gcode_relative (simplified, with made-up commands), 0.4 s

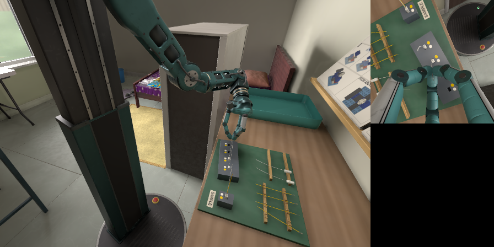R 330 288 151, 8 -43 -90, -77 55 -33, 0, tips 0 -9 152, 7 4 152, -6 3 152. Base. Camera 485 -271 572, -47 68 -55, 82 58 2

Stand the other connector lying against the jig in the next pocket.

G91 G1 X0.0 Y0.0 Z0.0 A0.0 B0.0 C0.0 S6.9
M100 (thumb) 0.0 -1.9 -1.1
M100 (index) 1.5 0.9 0.1
M100 (middle) -2.9 2.1 0.5
